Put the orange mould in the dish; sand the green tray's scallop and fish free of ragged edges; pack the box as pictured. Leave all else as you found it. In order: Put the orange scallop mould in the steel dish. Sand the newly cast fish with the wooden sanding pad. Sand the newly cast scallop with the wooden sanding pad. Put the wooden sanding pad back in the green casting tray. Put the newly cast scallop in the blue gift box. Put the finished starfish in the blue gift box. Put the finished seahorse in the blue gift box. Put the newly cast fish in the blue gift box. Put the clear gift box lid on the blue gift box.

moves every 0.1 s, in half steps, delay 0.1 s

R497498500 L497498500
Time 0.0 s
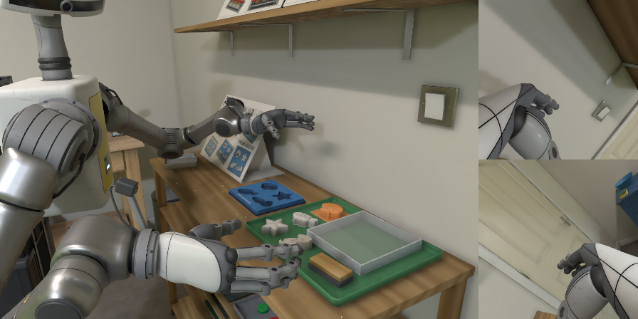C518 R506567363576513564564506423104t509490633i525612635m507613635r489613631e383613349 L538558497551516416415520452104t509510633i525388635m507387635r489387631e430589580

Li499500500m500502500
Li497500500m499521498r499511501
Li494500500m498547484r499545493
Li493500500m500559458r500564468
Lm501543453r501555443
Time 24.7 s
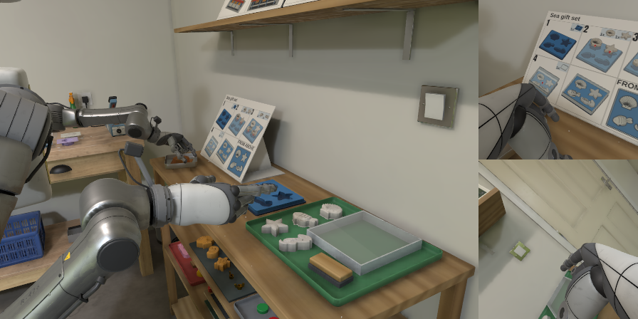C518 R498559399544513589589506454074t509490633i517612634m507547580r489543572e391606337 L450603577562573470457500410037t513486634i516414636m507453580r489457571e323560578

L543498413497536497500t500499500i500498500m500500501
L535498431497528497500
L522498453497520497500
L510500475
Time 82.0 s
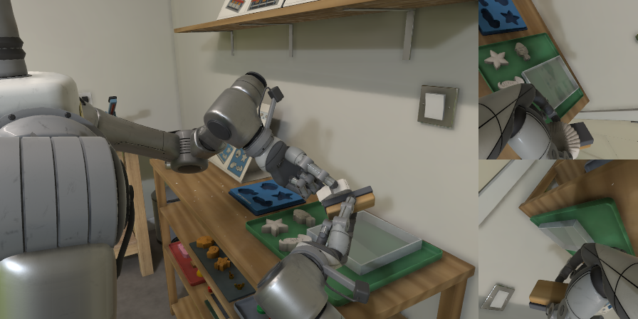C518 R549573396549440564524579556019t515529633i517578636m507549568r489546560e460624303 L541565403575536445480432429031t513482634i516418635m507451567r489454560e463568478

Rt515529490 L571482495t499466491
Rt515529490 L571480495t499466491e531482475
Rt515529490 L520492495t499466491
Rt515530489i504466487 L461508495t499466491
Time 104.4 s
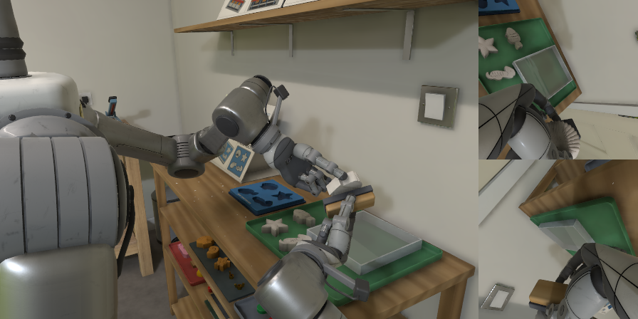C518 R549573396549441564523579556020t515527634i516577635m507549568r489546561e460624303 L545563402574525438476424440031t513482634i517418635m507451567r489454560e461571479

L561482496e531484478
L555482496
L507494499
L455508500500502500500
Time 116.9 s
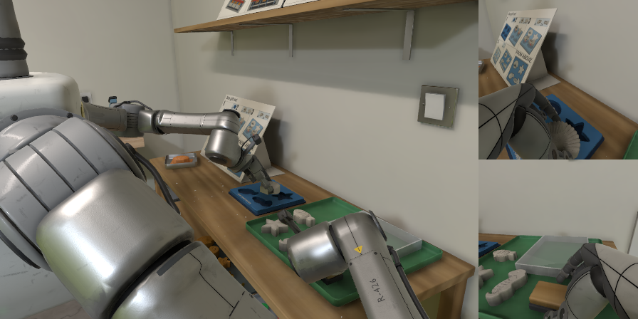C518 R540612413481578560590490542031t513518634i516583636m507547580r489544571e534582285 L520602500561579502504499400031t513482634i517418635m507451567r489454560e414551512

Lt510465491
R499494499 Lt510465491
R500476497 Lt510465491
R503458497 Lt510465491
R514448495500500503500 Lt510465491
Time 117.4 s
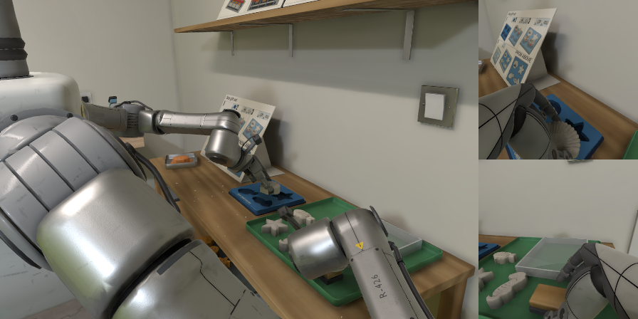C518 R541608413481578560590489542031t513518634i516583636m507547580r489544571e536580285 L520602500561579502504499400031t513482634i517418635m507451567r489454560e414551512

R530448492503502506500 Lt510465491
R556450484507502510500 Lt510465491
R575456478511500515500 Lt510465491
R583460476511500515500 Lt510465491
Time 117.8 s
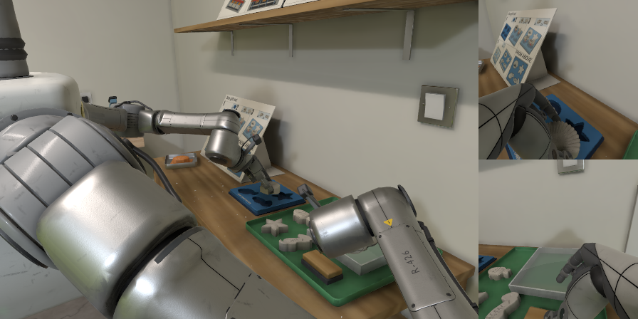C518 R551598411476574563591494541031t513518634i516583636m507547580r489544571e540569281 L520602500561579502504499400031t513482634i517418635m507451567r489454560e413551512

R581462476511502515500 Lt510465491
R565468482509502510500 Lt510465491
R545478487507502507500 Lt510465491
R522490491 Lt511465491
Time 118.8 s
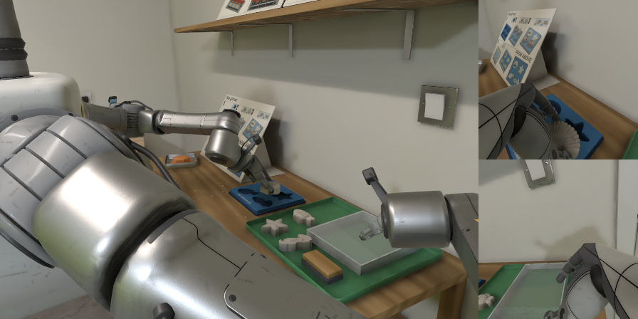C518 R567591406471567568592500539031t513518634i516583636m507547580r489544572e542560276 L520602500561579502504499400031t513482634i517418635m507451567r489454560e413551512

Lt511465491 B500511494
Lt511465491 B500523488
R494496505500500500500 L494498505500500500500t511465491 B499535482
Lt511465491 B499546476
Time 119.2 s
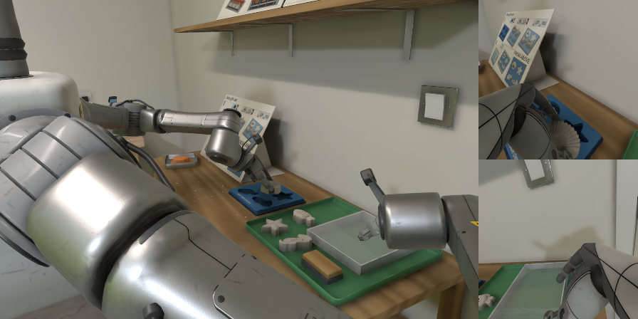C518 R565591407472567569593500537031t513518634i516583636m507547580r489544572e534560280 L521602502561580501501500400031t513482634i517418635m507451567r489454560e413551519

Lt511465491 B500554471
Lt511465491 B500560468
Lt512465491 B500565466
Lt512465491 B500567465
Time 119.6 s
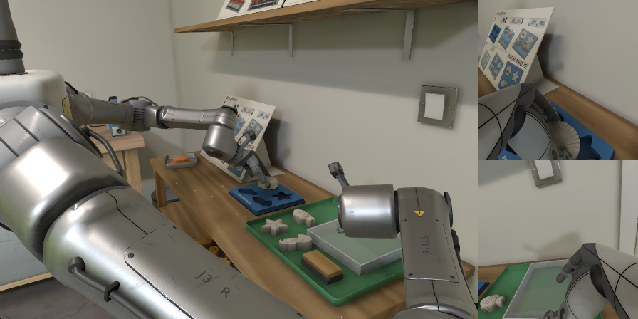C518 R555591415478567571596500529031t513518634i516583636m507547580r489544572e513560290 L519602513560580495493500400031t513482634i517418635m507451567r489454560e415551540

Lt512465491 B501566465
Lt512465491 B501563466
Lt512465491 B500557469
Lt512465491 B500550473
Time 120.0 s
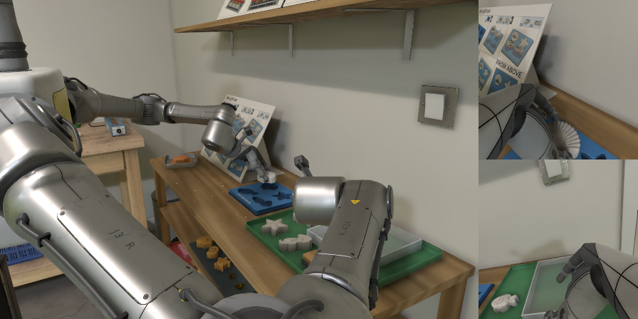C518 R545591424486567573598500519031t513518634i516583636m507547580r489544572e492560303 L520602525560580489482499402031t513482634i517418635m507451567r489454560e419551561

Lt512465491 B500541478
Lt512465491 B499530484
Lt512465490 B499518491
Lt512465490
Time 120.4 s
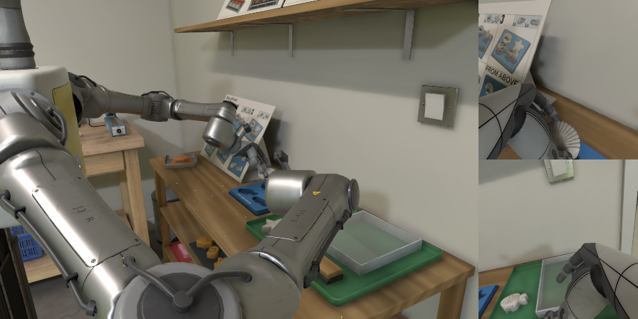C518 R540591429490567573599500513031t513518634i516583636m507547580r489544572e481560310 L521602532559580485477499403031t513482634i517418635m507451567r489454560e422551572

L499496493t512465490
Lt512465491
Lt512465491
Lt513465491
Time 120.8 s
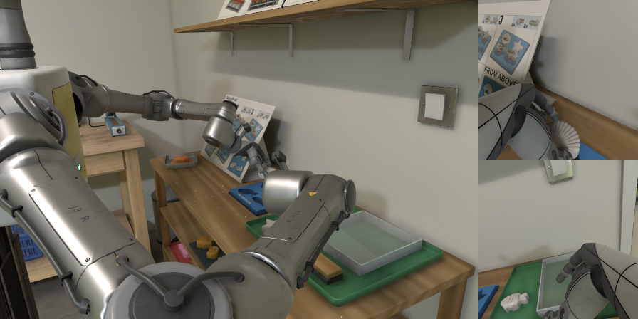C518 R540591428490567574599500513031t513518634i516583636m507547580r489544572e481560310 L521602531559580485476500403031t513482634i517418635m507451567r489454560e422551572

Lt513465490
Lt513465490
Lt513465490
Lt513465490
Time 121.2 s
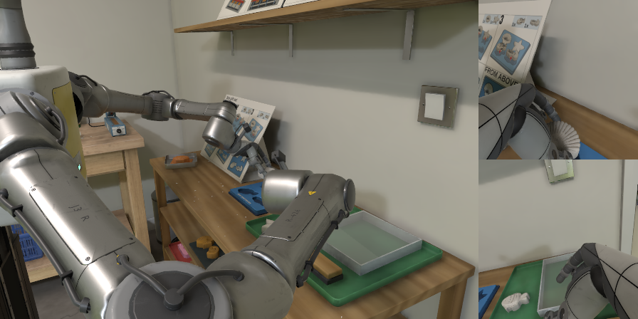C518 R540591429490567573599500513031t513518634i516583636m507547580r489544572e481560310 L521602532559580485477499403031t513482634i517418635m507451567r489454560e422551572

Lt513465490
Rt500499500i500501500 Lt513465491
R491506511499492499500t500498500i500502500 L500506497t513465491
R485516525497480500500 L503516494t513465490
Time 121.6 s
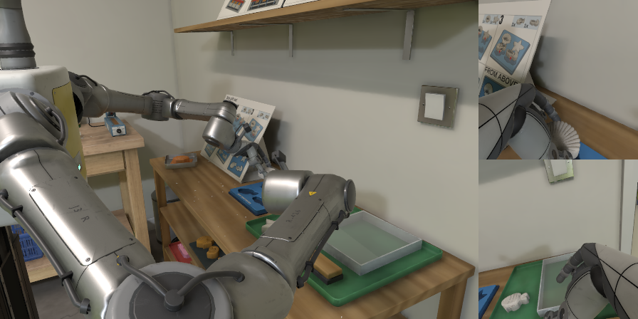C518 R539591430489567573599500515032t513518634i516584635m507547580r489544572e482560311 L521603531559580485476500403031t513482634i517418635m507451567r489454560e422551572

R481526536497472500500 L503524494t513465490
R477530543496466498500 L502526496t513465490
R472532547496462498500 L499518499t513465490
R472534547497462497500 Lt513465490
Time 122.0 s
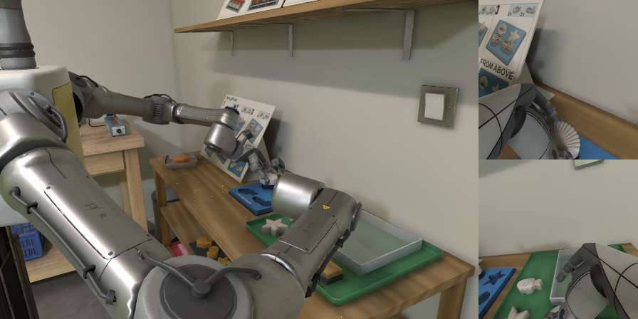C518 R535598438472570566592500538034t513517634i516585635m507547580r489544572e486563317 L522608531559580485476499403031t513482634i517418635m507451567r489454560e423554571

R475528541497466497500 Lt514465490
R480522532499474499500 Lt514465490
R488512519499484499500 L497498500t514465490
R493504507 Lt514465490
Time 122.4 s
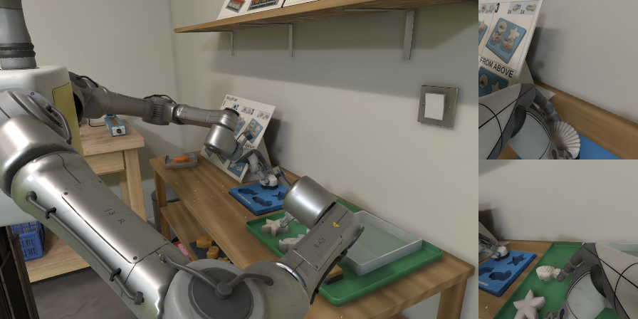C518 R530603445461571559583500556034t513517634i516585635m507547580r489544572e488569325 L522608531559580485476499403031t513482634i517418635m507451567r489454560e423554571

Lt514465490
Lt514465490
Lt514465490
L499502499499500499500t514465490
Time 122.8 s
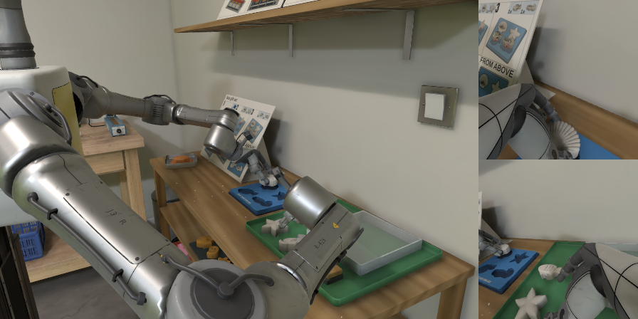C518 R530603445461571558583500556034t513517634i516585635m507547580r489544572e488569325 L522608531559580485476500403031t513482634i517418635m507451567r489454560e422554571

L500510494t514465490
L499514493500500497500t514465490
L497512494t514465490
L497510497t514465490
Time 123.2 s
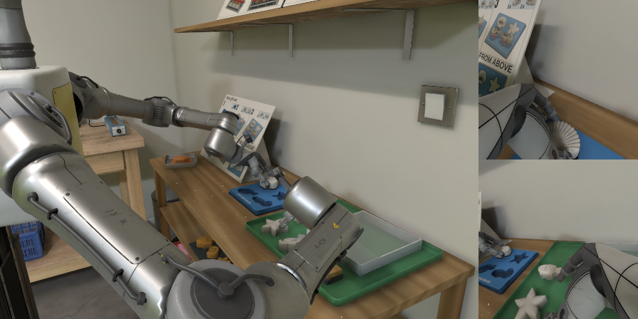C518 R530603445461571558583500556034t513517634i516585635m507547580r489544572e488569325 L522611530560579485477500403031t513482634i517418635m507451567r489454560e423556570

L497508500t514465490
L497504500t514465490
Lt515465490
Lt515465490
Lt515465490
R499500501 Lt514468492i503532490
R486502515497500500500 Lt506485498i500515497
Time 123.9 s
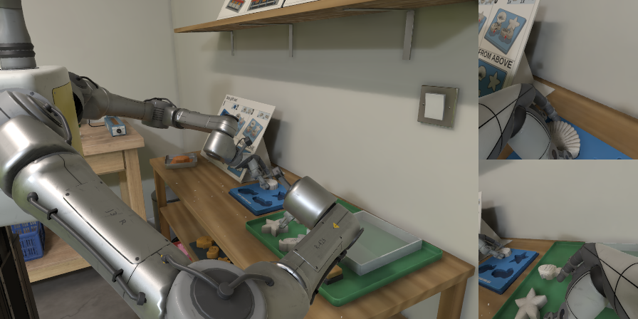C518 R530603445461571558583500556034t513517634i516585635m507547580r489544572e488569325 L522612530560579485476499403031t513482634i517418635m507451567r489454560e422557570

R470504535494500497500 Lt500501500i500500501
R462508548492498494500 Li501500500
R461514552490498492500t500501500i500499500 Lt500501500i501500500
R468520539t501504500i500496500 Lt500501500i501500500
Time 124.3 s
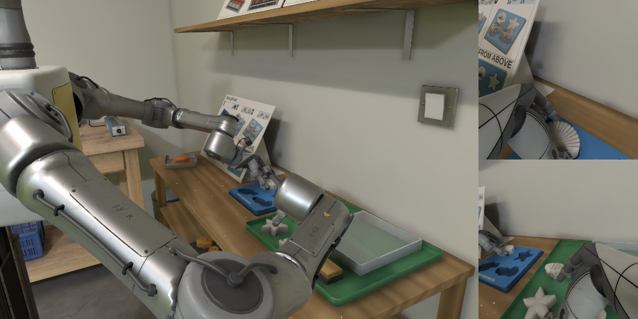C518 R525605452462575555583500556034t513517634i516585635m507547580r489544572e493568330 L522612530560579485477499403034t513483634i517416636m507451567r489454560e422557570

R479524522496500498500t501507500i500492500 Lt500502500i500499500
R490528507t502510501i500490500 L496482496t499506500i500495500m500501502r500501502
R496530501499500499500t502510501i500489500 L493462493t498509500i499492500m500501506r500502505
R497522500t501508500i499495500 L478452479500500497500t499506500i499494500r500501506
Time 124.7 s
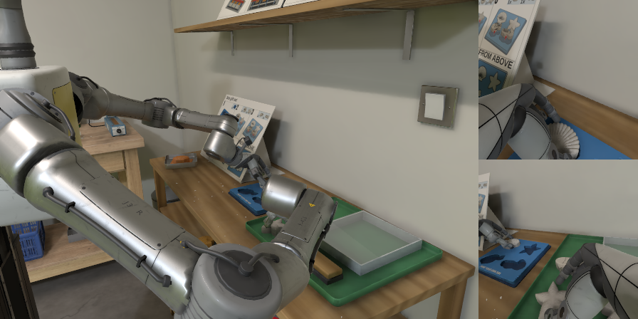C518 R521611457463577553583501556021t514524634i517577636m507547580r489544572e493570333 L521610529560579485476499403039t512487634i517413636m507452568r489454561e423555570

R497508500t501503500i500499500 L458454462499498496500t500501500i499498500m500500507r500501506
Rt500503499i500496499r500500499 L442464445499496493500m500500506r500501506
Rt500507498i501490498m500500497r500500497 L431476430499496493500m500500506
Rt500509497i501488497 L425482422499496493500m500501504r500501503
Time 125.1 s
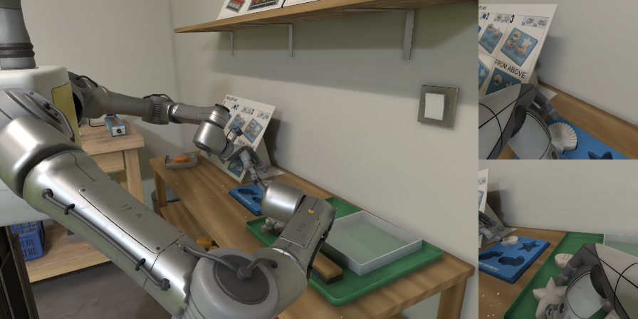C518 R521613457464577553583500556018t515527634i516575636m507547580r489544571e492571333 L512601520563576486478500402043t512490634i516409636m507452577r489456569e423555570

Rt501512497i502487497m500500496r500500497 L422482420499494493500e544498480
Rt501512497m500500497r500500497 L421482421499494493500e565474474
Rt501512497m500500497r500500497 L423480421497496494500e579468459
Rt501512498i501488497m500500497r500500497 L436484429497496497500e611418443
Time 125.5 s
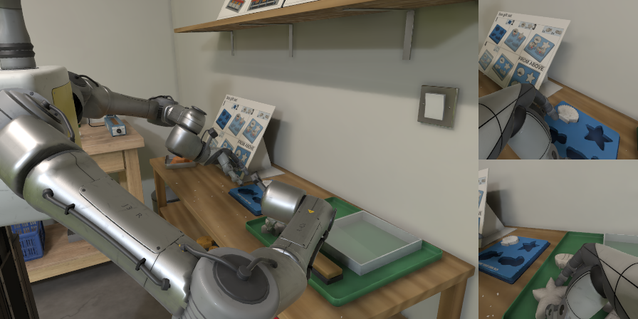C518 R521613457464577553583500556017t515527634i517574635m507547576r489544567e493571333 L496597504568572487481500402042t512490634i516409636m507453580r489457571e434553564

Rt501512498m500500497r500501497 L452490447499496499500e630366429
Rt501511498m500500497r500501497 L462490461501496499500e621360413
Rt501512497m500500497r500501497e500500503 L463490468501496499500e600384402
Rt501512497m500500497r500501497 L457488461499496499500e594396377
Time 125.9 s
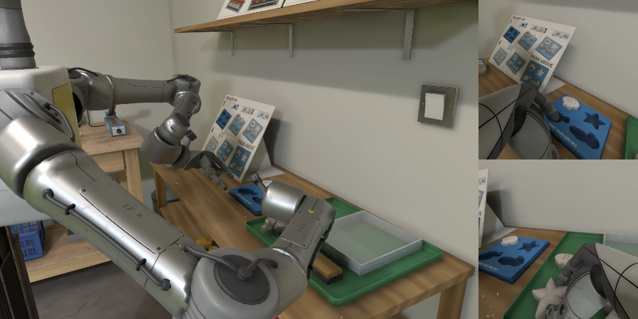C518 R521613457464577553582500557017t515527634i517573635m507547572r489545563e493570333 L486595493571570488483500401042t512490634i516409636m507453580r489457571e459528547

Rt500512497m500500497 L442486445499496499500e600402321
Rt500511498m500501498r500501498 L438482437500496497500e587416298
Rt500512498m500501498r500501499 L446484446503494497500e556452329
Rt500512498 L461492465501496499500e527476387
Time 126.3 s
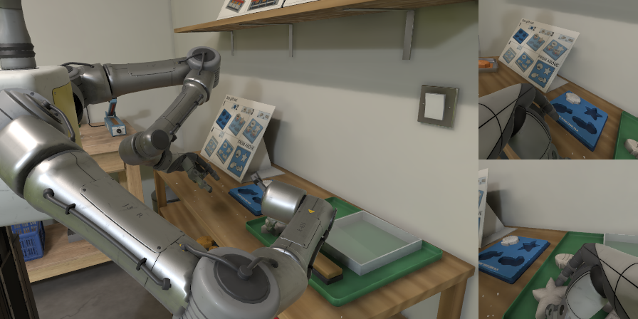C518 R521613457464577553582500557018t515527634i517573635m507548569r489546560e493571333 L475591482573567489485499401042t512490634i516409636m507453580r489457571e476513510

Rt500511497m500501499 L479496486e509484444
Rt500511497 L493498498500498500500e502492485
Rt500511497 L499500501
Rt500512498
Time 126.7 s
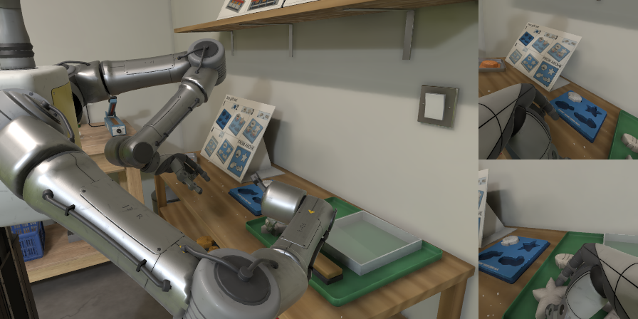C518 R521613457464577553582500557018t515527634i516573635m507549567r489546560e493571333 L472591479574566490487500401042t512490634i516409636m507453580r489457571e477511503

Rt500512498
Rt500512498
Rt500512497
Rt500512497 L496500501
Rt500512497
Rt500512498
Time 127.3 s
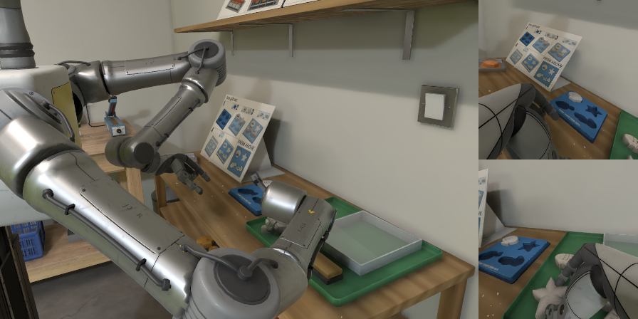C518 R521613457464577553582500557018t515527634i516573635m507549567r489546560e493571333 L471591479574567490487500401042t512490634i516409636m507453580r489457571e477512502

Rt500512498
Rt500512498
R497482500t500512497
R497458503t500512497
R499444517500504500500t500508498i501493498
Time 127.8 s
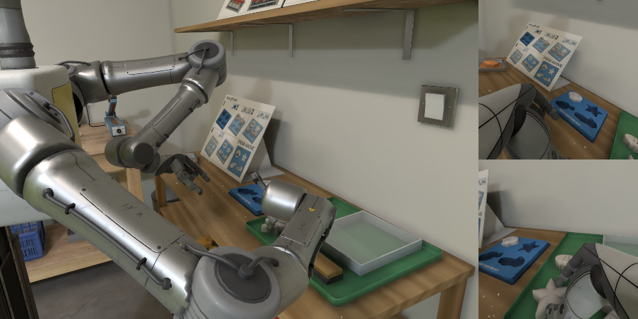C518 R521609457464577553583500557005t516535632i518564633m507549567r489546560e494569333 L472591479574567490487500401042t512490634i516409636m507453580r489457571e477512502

R503446533500508500500t499500501i500500501m500500501r500500501
R508462560499516499500t499499501i500500501e527500554
R512482573499522499500t499495502i499506502m500498513r500497511
R507494550
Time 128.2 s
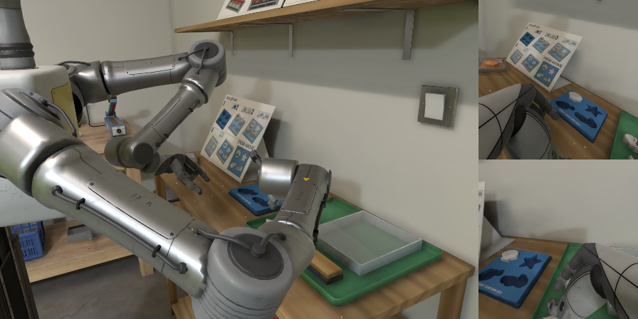C518 R524602467469577556588500548005t516535633i517565634m507548570r489545563e499568342 L471591479574567491487500401042t512490634i516409636m507453580r489457571e477512502

hold
R497498500m500500502
Rm500500501
R499498490500498500500t499496500i499503500
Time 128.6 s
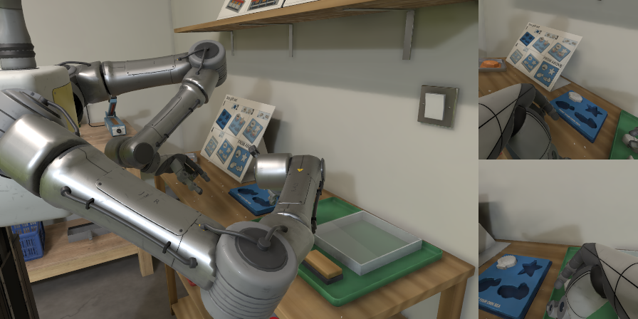C518 R524601469471577557589500546011t515531634i517570635m507547580r489543571e499568344 L471591479574567490487500401042t512490634i516409636m507453580r489457571e477512502

R506500473501496501500t499493500i500507500
R511504450506494503500t498490500i499510500
R514506428507490505500t498489500i500511500
R516506419508490503500t499491500i500509500
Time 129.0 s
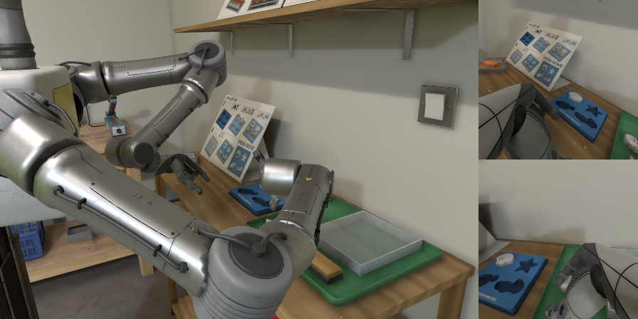C518 R526602460466575557587501550025t514522634i516580635m507547581r489543571e496566335 L471591479574567490487500401042t512490634i516409636m507453580r489457571e477512502

R515504421508490503500i500505500
R512506435507492505500
R509504454506492503500
R504502472
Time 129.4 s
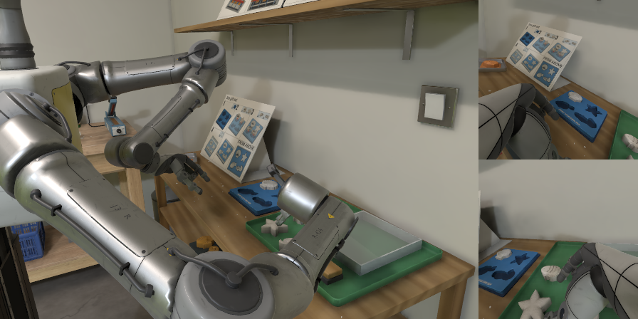C518 R529603445461571559583500555033t513517634i516585635m507547581r489543571e489568325 L471591479574567490487500401042t512490634i516409636m507453580r489457571e477512503

R501500489
hold
hold
hold
hold
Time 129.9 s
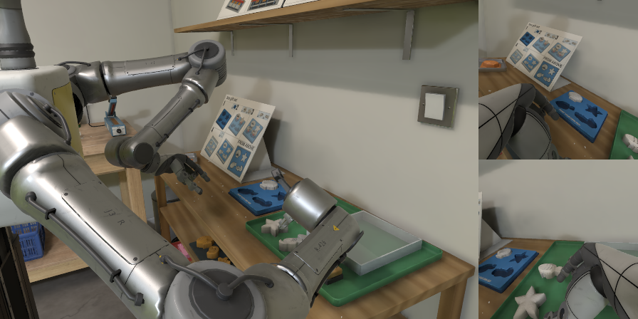C518 R530603444461571559583500556033t513517634i516585635m507547581r489543571e488568324 L471591479574567490487500401042t512490634i516409636m507453580r489457571e477512503

R480502523496500498500
R466506546493500495500
R460510557492500494500
R463514555492500494500t501504500i500498500
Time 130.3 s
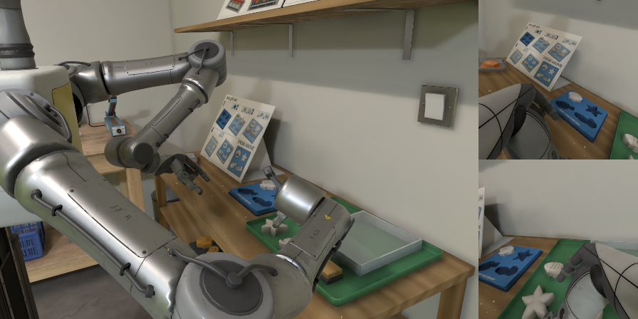C518 R525605451462574556583500556033t513517634i516585635m507547581r489543571e492567328 L471591479574567491487500401042t512490634i516409636m507453580r489457571e477512503

R473520538493500495500t501507500i500495500
R483524520t502510500i500492500
R491530508t502511500i500490500
R494528503t500502500i500495500
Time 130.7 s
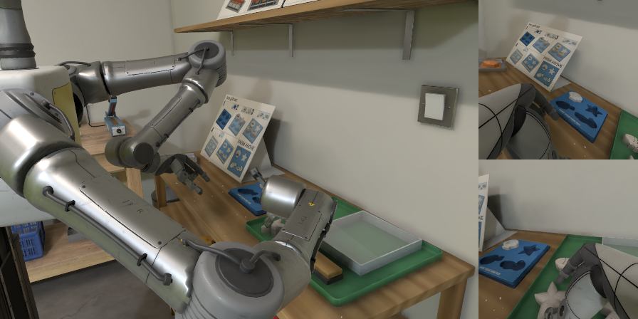C518 R521611456464576554583500556020t514526634i516578635m507547581r489543571e493569332 L471591479574567490487500401042t512490634i516409636m507453580r489457571e477512502

R497518500499500499500t500504499i500495499m500500498r500500499
Rt500506499i501493499m500500497r500500497
Rt501508498m500500496
Rt501509498i501491498m500500496r500500497
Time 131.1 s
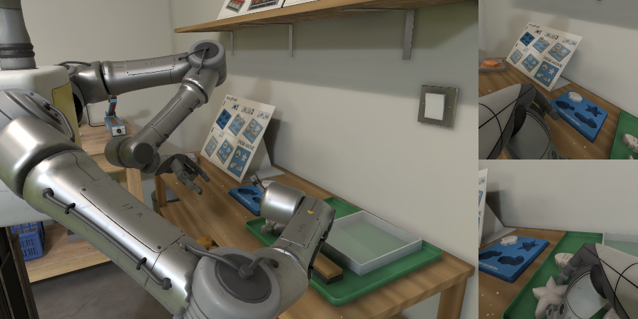C518 R521613456464577553583500556018t515527634i517575635m507547578r489543569e493570332 L471591479574567490487500401042t512490634i516409636m507453580r489457571e477512502

Rt501510498i501490498m500500497r500500497
Rt501510498i501489498m500500497r500500497
R497494503t501511498i501489498m500500497r500500497
R497474503
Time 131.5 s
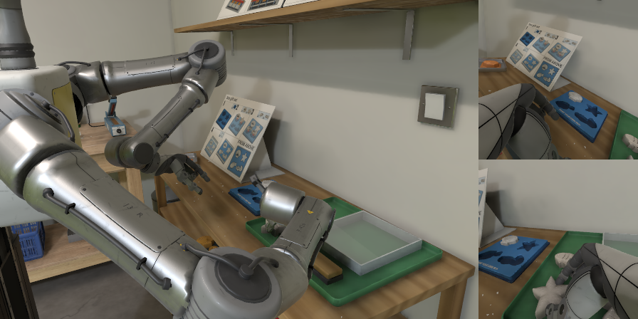C518 R521613456464577553583500556017t515527634i516575635m507547574r489543565e493570332 L471591479574567490487500401042t512490634i516409636m507453580r489457571e477512502

R498452507t501511498m500500497r500501497
R502444520500504500500
R504450537500510500500t501511497m500500497r500501497
R509466567500518500500
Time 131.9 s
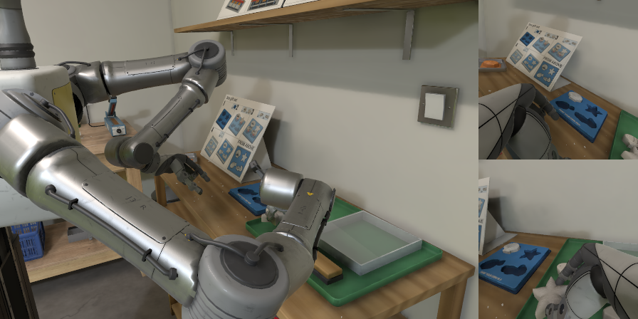C518 R522603460466577555585500553017t515528634i516575635m507547571r489544562e496566335 L471591479574567491487500401042t512490634i516409636m507453580r489457571e477512502

R514484593500526500500t501511497m500501498r500501498
R517496609499530499500e523534609
R518498610499530499500e515536618
R517496611499530499500t501510498m500501499r500502500e509530624
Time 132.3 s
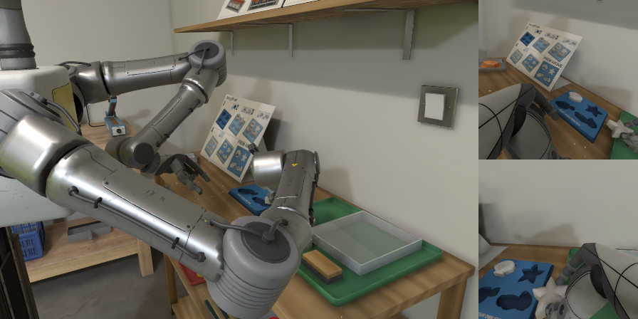C518 R526602481477577560593501536018t515528634i516575635m507548569r489545560e501571356 L472591479574567491487500401042t512490634i516409636m507453580r489457571e477512502

R517498609499532499500
R513504596499528499500
R510514577500522497500
R506526548500514497500
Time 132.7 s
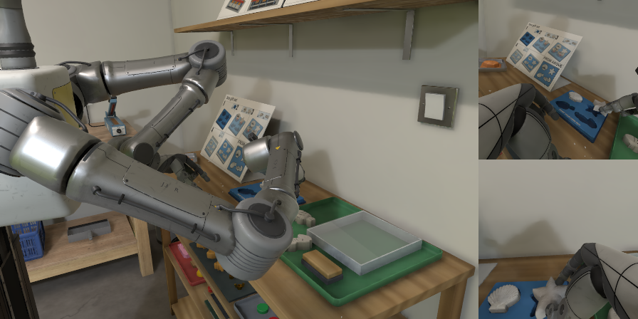C518 R531603502488577563598501517018t515528634i516575635m507549568r489547560e501574379 L471591479574567490487500401042t512490634i516409636m507453580r489457571e478512502

R502534523499508499500
R498524507
hold
hold
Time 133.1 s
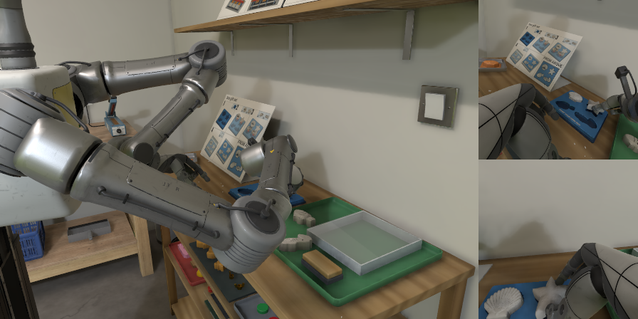C518 R531608505491577563599500514018t515528634i516575635m507549568r489547560e500576383 L471591479574567490487500401042t512490634i516409636m507453580r489457571e477512502

hold
R499506499503502497500
R499510499504502496500
R499510499504502496500
R499508499
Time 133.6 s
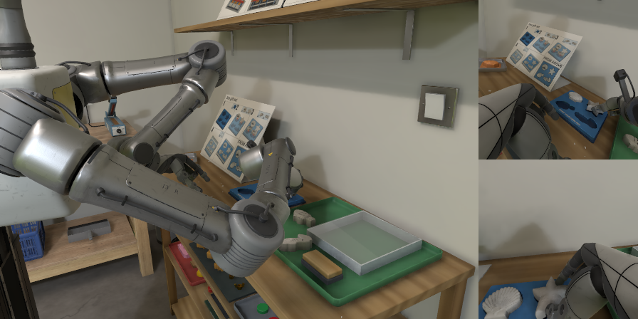C518 R531610505493576564599498513018t515528634i516575635m507549568r489547560e499578382 L471591479574567490487500401042t512490634i516409636m507453580r489457571e477512502

R497508500
R497506500
R497506500
R497506500
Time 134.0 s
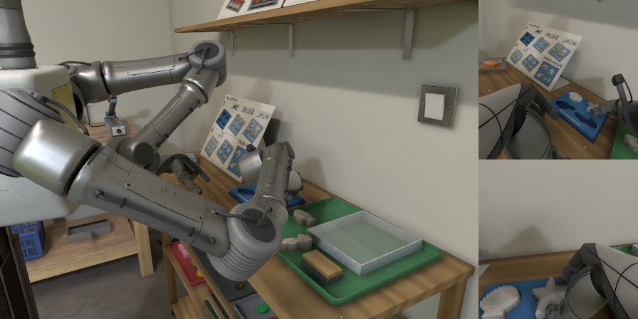C518 R531611505494576565599498513018t515528634i516575635m507549568r489547560e498580382 L471591479574567490487500401042t512490634i516409636m507453580r489457571e477512502

R497504500
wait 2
Rt501510498
Rt500505499i500495499
Rt500499500i500501500
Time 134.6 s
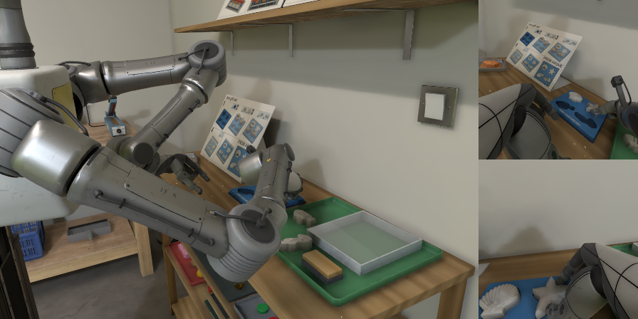C518 R531612505493576565599498513018t515528634i516575635m507549568r489547560e498580382 L471591479574567490487500401042t512490634i516409636m507453580r489457571e477512502

hold
Rt500499500
Rt500498500i501500500
Ri500501500
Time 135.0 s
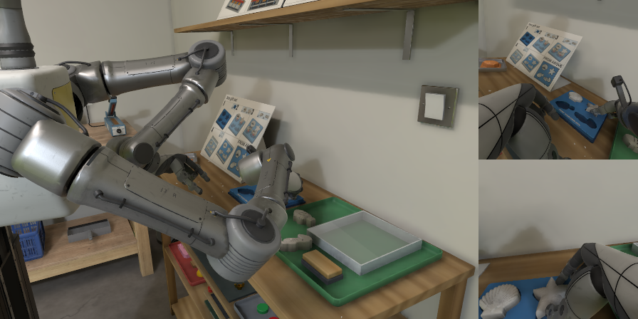C518 R531612505493576565599498513020t515527634i516577636m507549568r489547560e498580382 L471591479574567490487500401042t512490634i516409636m507453580r489457571e477512502

Rt499493500i500505500m500500501r500499501
Rt499491501m500499506r500498505
Rt498490501i500503500r500497507
Rt498490501m500500506r500497507
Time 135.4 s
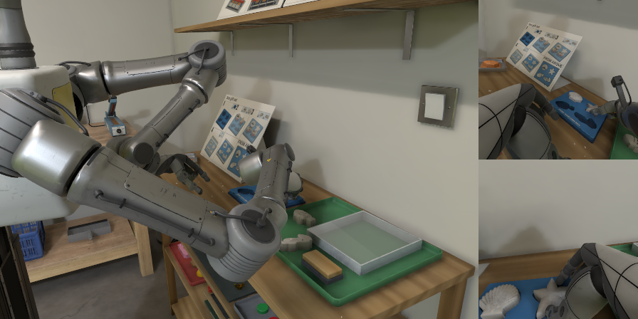C518 R531612505494576565599498513024t514525633i516582636m507548571r489545563e498580382 L471591479574567490487500401042t512490634i516409636m507453580r489457571e477512502

Rt498490501m499500506r500499506
R497502500m499499506
Rt498491500
Rm500500502r500500501
